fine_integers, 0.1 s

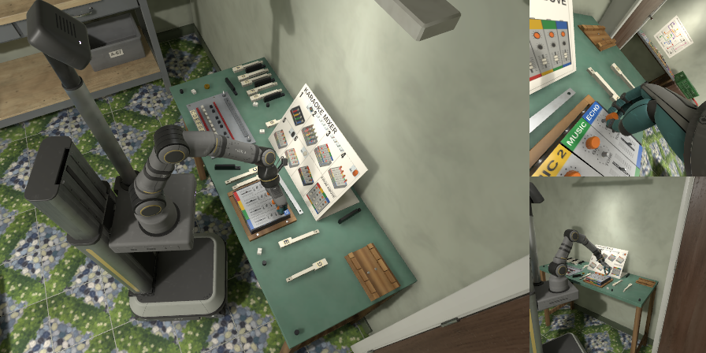R 492 6 80, 0 0 -100, 39 -92 0, 7, tips 12 29 104, 21 48 105, 5 49 105. Base. Camera 401 -559 1247, 3 51 -86, 100 -5 1
49208,557,8000,30753,6175,-11,679,1171,2908,10413,2063,4842,10526,473,4853,10530,0,0,0

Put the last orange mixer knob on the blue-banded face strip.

49212,497,7971,30751,6173,-10,0,1190,4292,9924,1833,4130,10268,452,4232,10206,10,-16,0
